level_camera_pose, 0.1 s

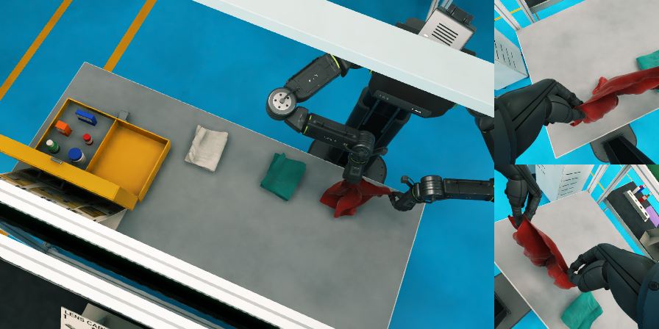R 477 1600 610, 13 92 38, -14 39 -91, 0, tips 16 38 102, 22 45 105, 3 42 103, -8 36 47, -18 35 43. L 626 1650 549, -12 78 62, 29 -57 77, 0, tips 12 -36 105, 22 -40 105, 5 -42 107, -9 -36 47, -18 -35 43. Base. Camera 1894, 6 93 37, 100 -6 0
R619900402513592538486539409000t500500500i500500500m500500500r500500500l500500500 L657913387488578562529443577000t500500500i500500500m500500500r500500500l500500500 B500500500

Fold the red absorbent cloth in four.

R620893404518589543483546413000t500519490i495488495m501492495r500499500 L659901388493580559532445577001t503475489i494510495m499514492
